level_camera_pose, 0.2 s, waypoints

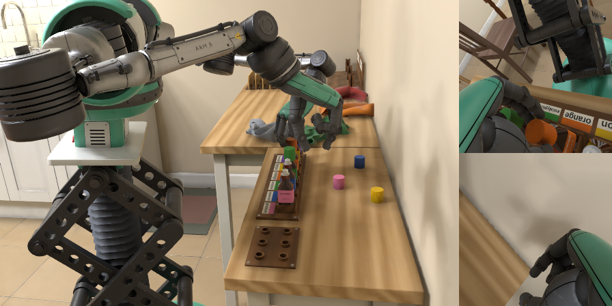R 133 271 737, 0 100 1, 100 0 10, 11, tips 15 29 124, 15 65 126, 6 44 74, -10 40 66, -21 39 60. L 139 413 1150, -1 100 1, 82 0 58, 30, tips 15 -24 125, 24 -69 125, 6 -68 126, -9 -40 64, -21 -39 58. Camera 524, -2 35 93, 100 7 0
R533568434500600501600500510011t500500500i500500500m500500500r500500500l500500500 L535603538499600501582500558030t500500500i500500500m500500500r500500500l500500500

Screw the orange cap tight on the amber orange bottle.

R533568434500600501600500510010i499500499 L535603538499600501581500558037t500503500i500496500m500495500r500500501l500500501
